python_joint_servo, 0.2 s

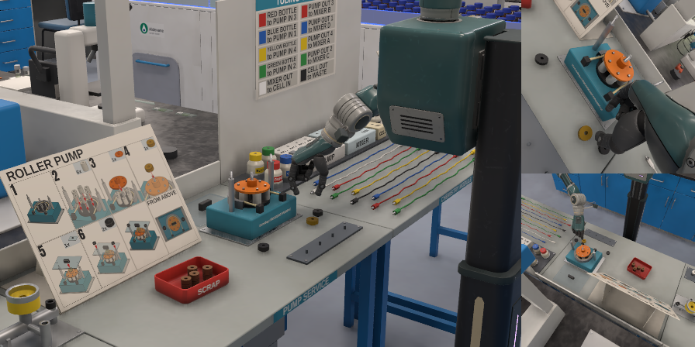R joints 68 68 -105 122 29 -40 56, 433 -170 90, -1 -1 -100, 89 45 -1, 23, tips 15 21 124, 15 73 125, 7 44 74, -10 40 66, -22 39 59. Torso joints 785. Base. Camera -528 1342 768, 56 -76 -33, -81 -59 0
arm.servo_j([1.192, 1.179, -1.833, 2.137, 0.514, -0.698, 0.974])
arm.gripper.move(0.023)
arm.move_thumb(0.015, 0.021, 0.124)
arm.move_index(0.015, 0.073, 0.125)
arm.move_middle(0.007, 0.044, 0.074)
arm.move_ring(-0.010, 0.040, 0.066)
arm.move_little(-0.022, 0.039, 0.059)
torso.move(0.785)
base.move(0.000, 0.000, 0.000)

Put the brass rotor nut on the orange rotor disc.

arm.servo_j([1.117, 1.178, -1.847, 2.079, 0.439, -0.602, 0.957])
arm.move_little(-0.021, 0.040, 0.060)
